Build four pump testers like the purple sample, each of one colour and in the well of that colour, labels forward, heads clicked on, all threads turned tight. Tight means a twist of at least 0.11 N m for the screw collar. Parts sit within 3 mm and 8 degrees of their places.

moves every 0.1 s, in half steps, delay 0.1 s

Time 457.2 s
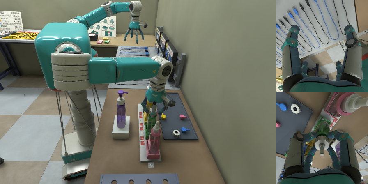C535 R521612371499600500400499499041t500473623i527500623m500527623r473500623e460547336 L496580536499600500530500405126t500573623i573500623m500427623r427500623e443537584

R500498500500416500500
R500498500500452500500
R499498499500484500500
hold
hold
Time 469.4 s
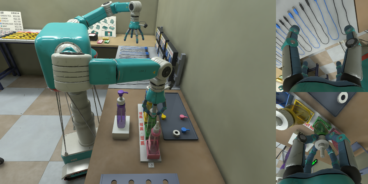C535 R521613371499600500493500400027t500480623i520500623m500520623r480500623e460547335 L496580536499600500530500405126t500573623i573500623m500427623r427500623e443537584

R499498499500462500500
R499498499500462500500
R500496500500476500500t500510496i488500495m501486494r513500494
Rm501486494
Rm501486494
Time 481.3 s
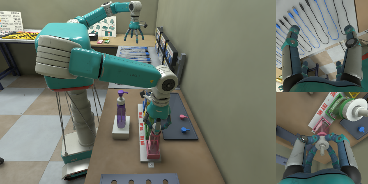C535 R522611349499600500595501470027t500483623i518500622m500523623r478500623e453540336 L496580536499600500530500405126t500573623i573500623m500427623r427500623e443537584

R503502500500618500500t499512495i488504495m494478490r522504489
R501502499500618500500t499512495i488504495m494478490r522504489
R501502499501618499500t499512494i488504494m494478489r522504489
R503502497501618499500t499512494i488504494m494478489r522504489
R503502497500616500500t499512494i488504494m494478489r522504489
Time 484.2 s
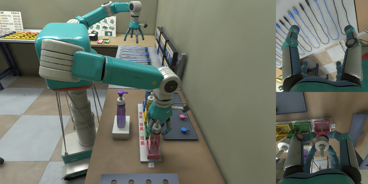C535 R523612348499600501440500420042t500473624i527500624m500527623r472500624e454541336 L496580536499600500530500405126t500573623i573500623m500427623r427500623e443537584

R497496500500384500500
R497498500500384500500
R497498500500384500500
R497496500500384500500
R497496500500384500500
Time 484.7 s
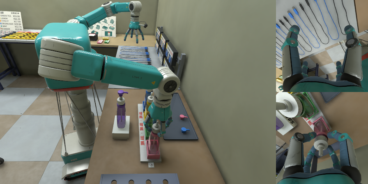C535 R523612348499600500542501409042t500473624i527500624m500527623r472500624e454540336 L496580536499600500530500405126t500573623i573500623m500427623r427500623e443537584

R497498500500384500500
R497498500500384500500
R497498500500384500500
R497498500500384500500
R497496500500384500500
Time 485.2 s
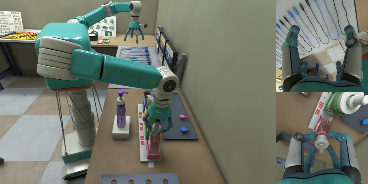C535 R522612348499600500600501496042t500473624i527500624m500527623r472500624e454540336 L496580536499600500530500405126t500573623i573500623m500427623r427500623e443537584

R497496500500384500500
R497498500500384500500
R500498500500384500500
R500498500500384500500
R499498499500384500500
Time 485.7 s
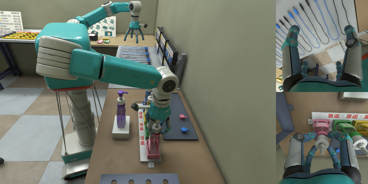C535 R522612348499600501549499587042t500473624i527500624m500527623r472500624e454540336 L496580536499600500530500405126t500573623i573500623m500427623r427500623e443537584

R499496499500384500500
R499496501500384500500
R499498501499384499500
R499498499499386499500
R499496499500384500500
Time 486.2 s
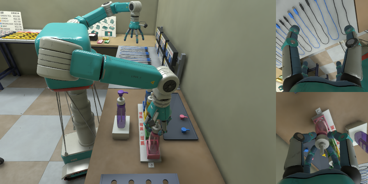C535 R522612348500600501446499584042t500473624i527500624m500527623r472500624e453540336 L496580536499600500530500405126t500573623i573500623m500427623r427500623e443537584

R497496500500384500500
R497498500500392500500
R499498499500406500500
R500498500500434500500
R500498500500470500500
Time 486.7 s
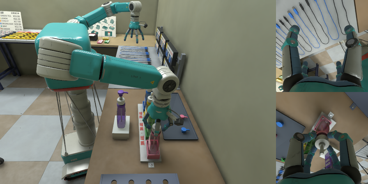C535 R522612348499600501400499503042t500473624i527500624m500527623r472500624e454540336 L496580536499600500530500405126t500573623i573500623m500427623r427500623e443537584

hold
hold
Rt500506500i495500500m500496500r505500500
Ri494500500m500495500r506500500
Rt500506500i494500500m500495500r506500500
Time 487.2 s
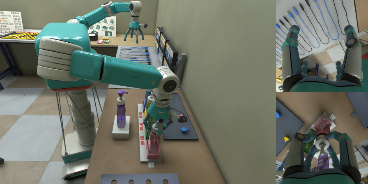C535 R522612348499600501400499495035t500477624i524500624m500525623r476500624e454540336 L496580536499600500530500405126t500573623i573500623m500427623r427500623e443537584

Rt500506500i494500500m500495500r506500500
Ri498500500m500497500
Rt500506497i491500496m500492497r509500496
Rt500511494i483500491m500484492r516500492
Rt500510494i484500492
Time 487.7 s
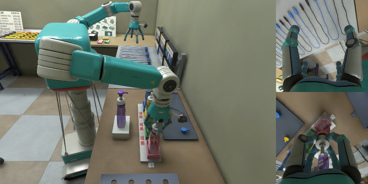C535 R522612348499600501400499496029t500480623i521500623m500522623r479500624e454540336 L496580536499600500530500405126t500573623i573500623m500427623r427500623e443537584

R497496500500504500500m500485493
R497496500500532500500m500486494r514500493
R499498499499566499500t500509496
R499498499499594499500
R500498500500608500500
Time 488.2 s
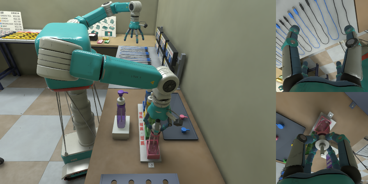C535 R522612348499600500408499539028t500480623i520500623m500522623r479500623e453540336 L496580536499600500530500405126t500573623i573500623m500427623r427500623e443537584

R499498501500614500500
R497498500500616500500
R499496499500616500500t500510496m500485494r515500493
R499498499500616500500i484500493m500485493r516500493
R500498500501616499500t500511495i483500492m500484492r517500492
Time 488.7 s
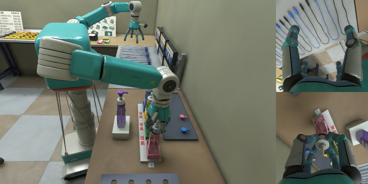C535 R522612348499600500492500600028t500480623i520500623m500522623r479500623e454540336 L496580536499600500530500405126t500573623i573500623m500427623r427500623e443537584

R500498500501616499500t500512495i482500492m500483492r518500492
R499498501500614500500t500512494i482500491m500482492r518500491
R497498500500614500500t500513494i480500490m500481491r519500491
R499498499500616500500
R500498500500618500500r520501490
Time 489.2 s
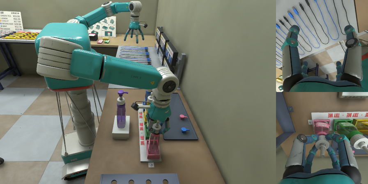C535 R522612348499600501584500554028t500481623i520500623m500522623r479500623e454540336 L496580536499600500530500405126t500573623i573500623m500427623r427500623e443537584

R500498500500616500500
R497498500500616500500
R497498500500616500500
R499498499500616500500
R500498500499616499500
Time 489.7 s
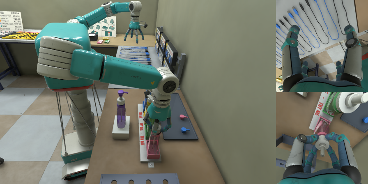C535 R522612348499600501586501450028t500481623i520500623m500522623r479500623e454540336 L496580536499600500530500405126t500573623i573500623m500427623r427500623e443537584

R500498500499616499500
R499498499501616499500
R499498499501616499500
R499498499500616500500
R497498500500616500500
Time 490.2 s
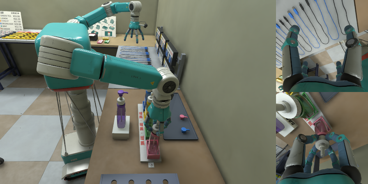C535 R522613348499600501495501400028t500481623i520500623m500522623r479500623e454539336 L496580536499600500530500405126t500573623i573500623m500427623r427500623e443537584

R499498501500616500500
R500498500500612500500
R499498499500602500500
R497498500500582500500
R497498500500548500500
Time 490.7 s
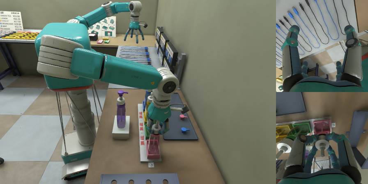C535 R522613348499600501415500448028t500481623i520500623m500522623r479500623e454539336 L496580536499600500530500405126t500573623i573500623m500427623r427500623e443537584

hold
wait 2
Rt500507497i489501496m500490496r510501496
R500498500t500501500i499500500m500499500r501500500
Rt500498500i501500500m500501500r499500500
Rt500497500i503500500m500502500r498500500
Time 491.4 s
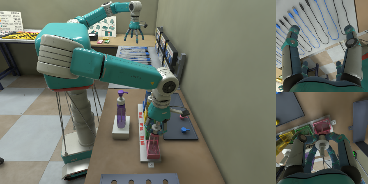C535 R522613348499600501411499454030t500480623i521500624m500523623r478500623e454539336 L496580536499600500530500405126t500573623i573500623m500427623r427500623e443537584

Rt500496500i503500500m500503500r497500500
Rt500495500i505500500m500505500r495500500
Rm500504500
Rm500501500r498500500
Rr499500500
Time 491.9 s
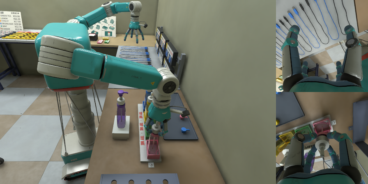C535 R522613348499600501411499454041t500473623i527500624m500528623r473500623e454539336 L496580536499600500530500405126t500573623i573500623m500427623r427500623e443537584

hold
R499496499500484500500
R499496499500454500500
R497498500499426499500
R499498501500406500500
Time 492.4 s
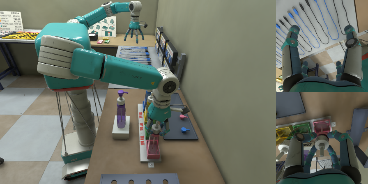C535 R522613348499600500430500428040t500473623i527500624m500527623r473500623e454539336 L496580536499600500530500405126t500573623i573500623m500427623r427500623e443537584

R500496500500396500500
R499498499500394500500
R497498500500392500500
R497496500500392500500
R499496499500392500500
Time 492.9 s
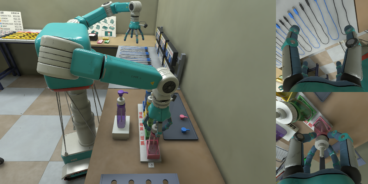C535 R522613348499600500523501403040t500473623i527500624m500527623r473500623e454539336 L496580536499600500530500405126t500573623i573500623m500427623r427500623e443537584

R499496499500394500500
R499498499500394500500
R499498501500392500500
R499496501500398500500
R500496500500414500500
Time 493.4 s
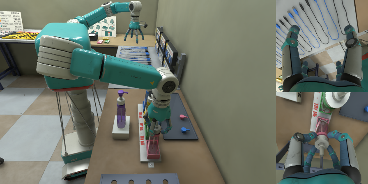C535 R522612348499600500594501466040t500473623i527500624m500527623r473500623e454539336 L496580536499600500530500405126t500573623i573500623m500427623r427500623e443537584

R499496499500440500500
R499498499500472500500
hold
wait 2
Rt500505500i494500500m500495500r505500500
hold
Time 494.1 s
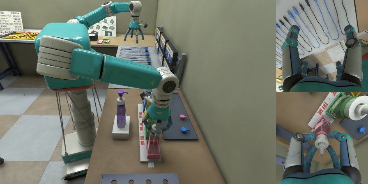C535 R522612348499600501600501493040t500473623i527500624m500527623r473500623e454539336 L496580536499600500530500405126t500573623i573500623m500427623r427500623e443537584

Rt500505500i494500500m500495500r506500500
Rt500505500i494500500m500495500r506500500
Rt500501500i498500500m500499500r506500500
Rt500505498i492500496m500493497r507500497
Rt500510495i484500492m500485493r515500493
